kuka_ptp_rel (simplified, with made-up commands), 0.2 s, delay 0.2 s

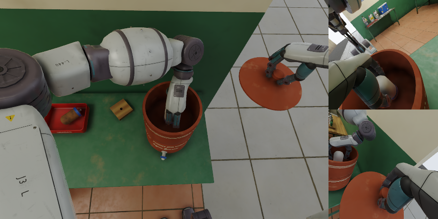R joints 58 106 -37 134 88 -41 15, 511 -392 428, 5 2 -100, 91 41 6, 19, tips 21 37 153, 29 77 154, 6 75 154. L joints 116 16 -108 95 122 -94 -125, 545 -40 271, 1 1 -100, 94 -35 0, 58, tips 22 -19 153, 30 -97 155, 6 -97 155. Torso joints 482. Camera 286 99 925, 39 -16 -91, -29 -95 4

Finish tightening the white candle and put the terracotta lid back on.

R: PTP_REL {A1 0.05, A2 -0.02, A3 0.13, A4 -0.01, A5 0.07, A6 -0.10, A7 -0.01}
R: GRIP(3.8)
L: PTP_REL {A1 -0.08, A2 5.34, A3 0.11, A4 3.46, A5 1.18, A6 11.86, A7 15.18}
L: GRIP(57.6)
